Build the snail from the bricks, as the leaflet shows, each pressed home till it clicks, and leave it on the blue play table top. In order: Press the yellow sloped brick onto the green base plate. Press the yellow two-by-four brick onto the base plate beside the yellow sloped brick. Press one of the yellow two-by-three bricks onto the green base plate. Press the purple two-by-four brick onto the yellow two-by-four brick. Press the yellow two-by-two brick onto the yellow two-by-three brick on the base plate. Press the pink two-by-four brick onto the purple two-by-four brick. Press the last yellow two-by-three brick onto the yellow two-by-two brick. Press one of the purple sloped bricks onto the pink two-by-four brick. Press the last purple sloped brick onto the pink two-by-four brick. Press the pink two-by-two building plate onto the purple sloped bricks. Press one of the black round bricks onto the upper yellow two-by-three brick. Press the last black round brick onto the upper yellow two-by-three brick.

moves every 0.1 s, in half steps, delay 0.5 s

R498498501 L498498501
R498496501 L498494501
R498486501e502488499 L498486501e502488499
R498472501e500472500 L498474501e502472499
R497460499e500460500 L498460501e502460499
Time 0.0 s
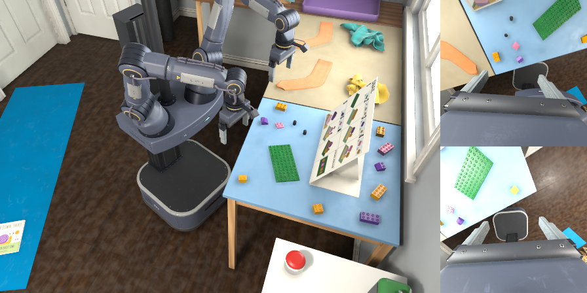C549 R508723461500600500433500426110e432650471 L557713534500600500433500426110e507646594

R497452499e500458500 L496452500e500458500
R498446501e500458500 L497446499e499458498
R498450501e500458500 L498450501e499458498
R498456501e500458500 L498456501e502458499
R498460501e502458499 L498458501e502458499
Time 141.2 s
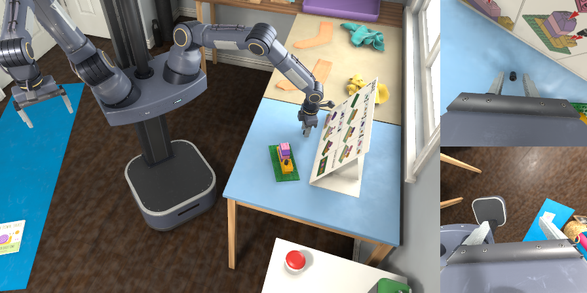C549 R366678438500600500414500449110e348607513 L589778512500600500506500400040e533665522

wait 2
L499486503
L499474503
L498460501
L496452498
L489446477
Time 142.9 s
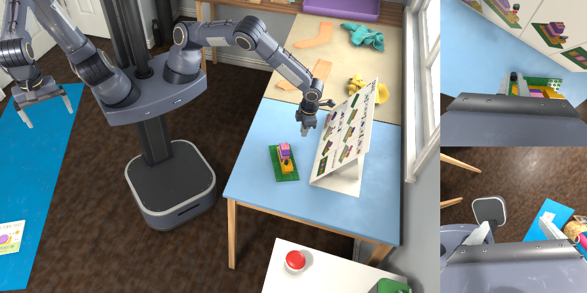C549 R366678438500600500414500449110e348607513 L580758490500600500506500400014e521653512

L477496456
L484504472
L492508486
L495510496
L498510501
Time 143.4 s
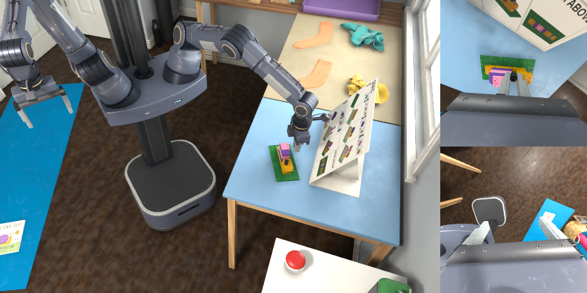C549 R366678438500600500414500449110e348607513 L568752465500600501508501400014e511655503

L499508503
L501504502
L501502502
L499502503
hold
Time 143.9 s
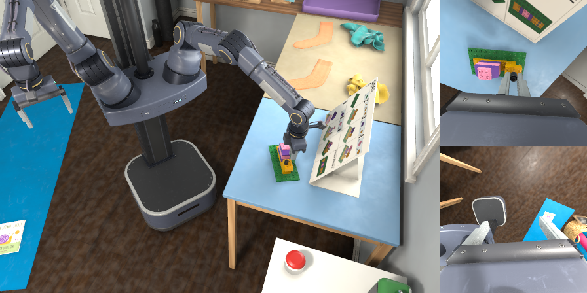C549 R366678438500600500414500449110e348607513 L564754458500600500508500400014e509658500

hold
hold
L498510501
L497522502
L495524503
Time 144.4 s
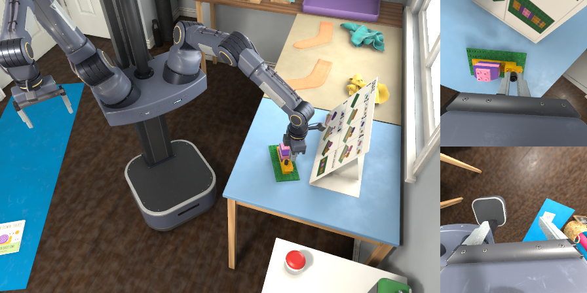C549 R366678438500600500414500449110e348607513 L564755458500600500508500400014e509659500

L494518501
L496510500
L498506501
L499504503
L499504503
L499506503
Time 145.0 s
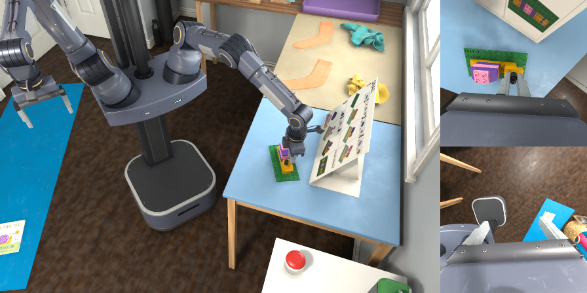C549 R366678438500600500414500449110e348607513 L564759458500600500508500400014e509661499

L500506500
L498508501
L499512503
hold
hold
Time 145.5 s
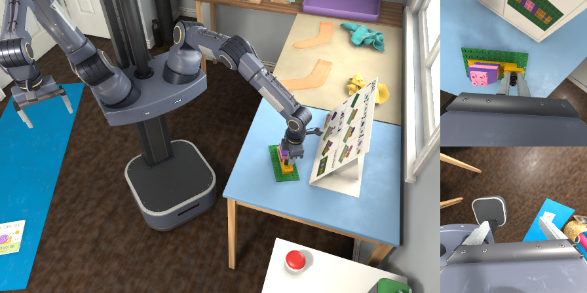C549 R366678438500600500414500449110e348607513 L563761458500600500508500400014e510663499

L499504503
L498502501500500500516
hold
hold
L499500503
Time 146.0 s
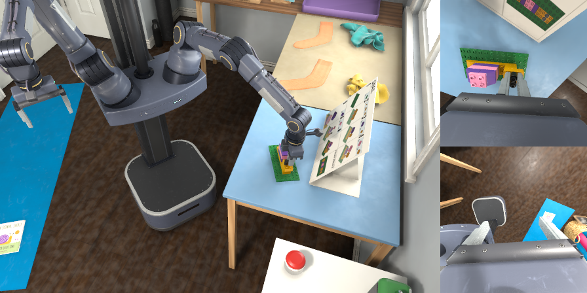C549 R366678438500600500414500449110e348607513 L563762458500600500508500400014e510664499

L499496503
L499486503
L499474503
L501460502
L499448503
L489438513e481452507
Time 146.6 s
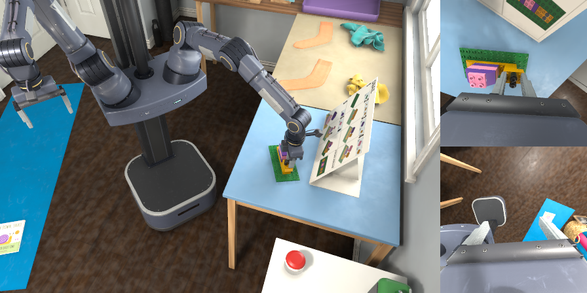C549 R366678438500600500414500449110e348607513 L563763458500600500508500400030e510664498

L479428524500500500529e470434513
L469418534e464420521
L464414542500500500500
L462420543
L468436537
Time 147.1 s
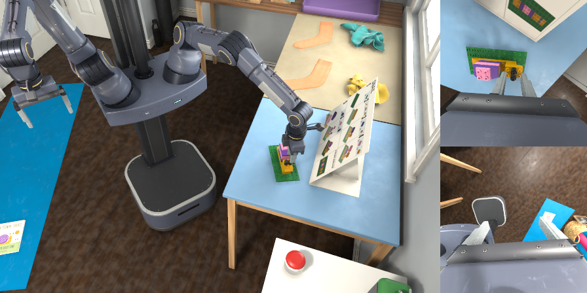C549 R366678438500600500414500449110e348607513 L563754458500600500508500400030e509659500

L475450528
L483464522
L491480512
hold
hold
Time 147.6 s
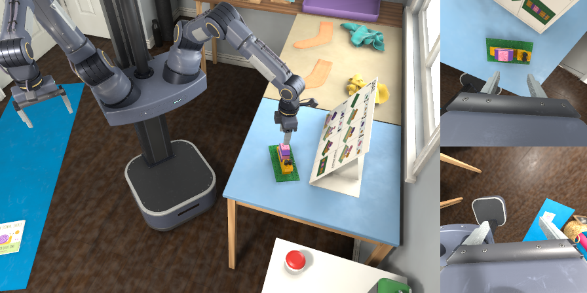C549 R366678438500600500414500449110e348606513 L554733467501600500507500400059e499638506

hold
hold
hold
hold
L500498504
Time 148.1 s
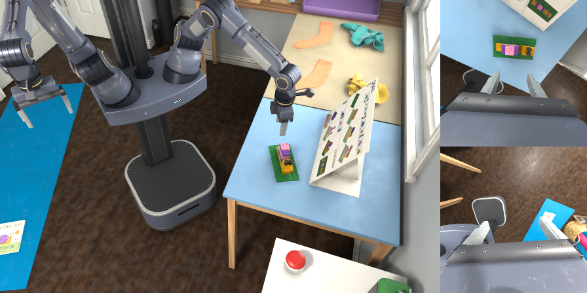C549 R366678438500600500414500449110e348606513 L551727470501600500508500400059e495630510

hold
hold
hold
hold
hold
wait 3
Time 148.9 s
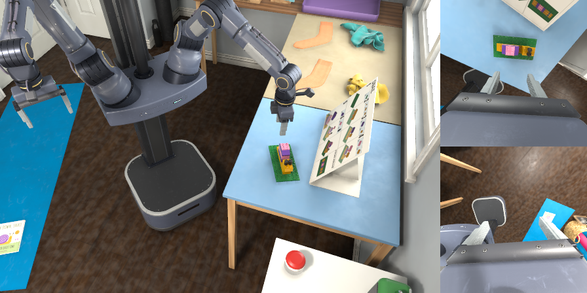C549 R366678438500600500414500449110e348606513 L552727471500600500508500400059e495630511

hold
hold
hold
hold
hold
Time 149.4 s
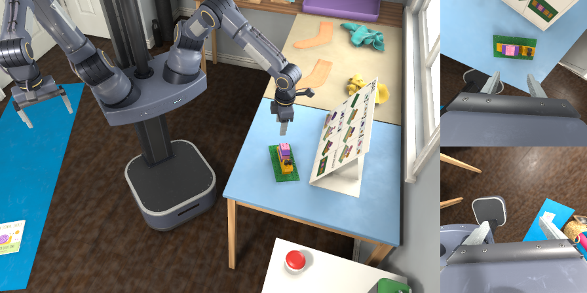C549 R366678438500600500414500449110e348606513 L552727471500600500508500400059e495630511

hold
hold
hold
hold
hold
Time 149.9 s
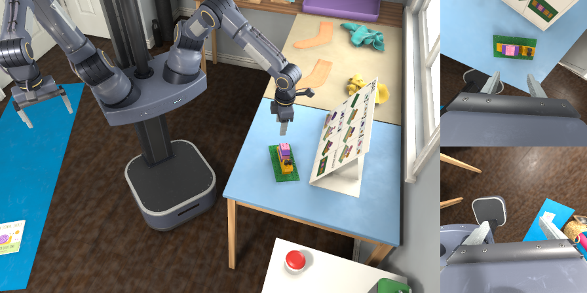C549 R366678438500600500414500449110e348606513 L552727471500600500508500400059e495630511

done
